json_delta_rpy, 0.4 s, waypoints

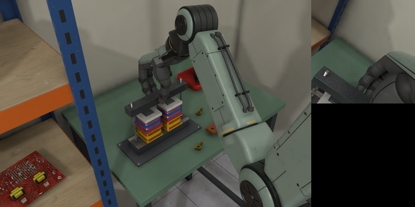R 606 10 958, -2 2 -100, 98 20 -1, 22, tips 20 35 148, 30 76 150, 8 76 150, -14 51 67. Base. Camera 2 288 1440, 72 -33 -61, -45 -89 -6

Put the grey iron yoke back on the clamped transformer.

{"arm": {"position": {"x": -0.4, "y": -0.5, "z": -16.3}, "rotation": {"roll": 0.0, "pitch": -0.4, "yaw": 0.0}, "grip": 0.08, "thumb": {"thumb_x": 0.1, "thumb_y": -1.1, "thumb_z": 0.0}, "index": {"index_x": -0.7, "index_y": 0.1, "index_z": 0.0}, "middle": {"middle_x": -0.8, "middle_y": 0.1, "middle_z": 0.1}, "ring": {"ring_x": 0.0, "ring_y": 0.0, "ring_z": -0.1}}, "base": {"forward": 0.1, "left": 0.0, "turn_left": 0.0}}
